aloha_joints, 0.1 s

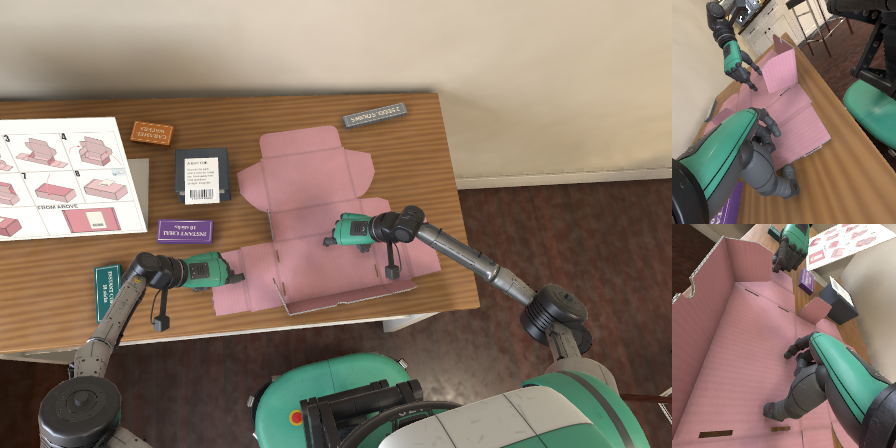R joints 42 32 -59 89 65 -53 -30, 471 -34 16, 2 0 -100, 35 94 1, 53, tips 15 -1 124, 14 89 125, 6 44 67, -10 42 60, -22 40 54. L joints 84 55 -123 74 -23 52 66, 442 268 2, 1 -14 -99, 1 99 -14, 29, tips 16 -17 107, 16 -77 107, 6 -44 74, -10 -40 66, -21 -39 60. Torso joints 297. Base. Camera 203 191 1105, 28 -19 -94, -23 -97 13
[1.474, 0.962, -2.149, 1.287, -0.405, 0.902, 1.161, 0.30, 0.016, -0.017, 0.107, 0.016, -0.077, 0.107, 0.006, -0.044, 0.074, -0.010, -0.040, 0.066, -0.021, -0.039, 0.060, 0.736, 0.566, -1.022, 1.561, 1.143, -0.928, -0.531, 0.55, 0.015, -0.001, 0.124, 0.014, 0.089, 0.125, 0.006, 0.044, 0.067, -0.010, 0.042, 0.060, -0.022, 0.040, 0.054, 0.297, 0.000, 0.000, 0.000]

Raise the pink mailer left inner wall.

[1.470, 0.951, -2.147, 1.277, -0.402, 0.902, 1.164, 0.30, 0.016, -0.017, 0.107, 0.016, -0.077, 0.107, 0.006, -0.044, 0.074, -0.010, -0.041, 0.066, -0.021, -0.039, 0.060, 0.714, 0.559, -1.029, 1.516, 1.158, -0.897, -0.578, 0.39, 0.015, 0.006, 0.125, 0.015, 0.086, 0.126, 0.006, 0.044, 0.067, -0.010, 0.042, 0.061, -0.021, 0.040, 0.055, 0.296, 0.000, 0.000, 0.000]
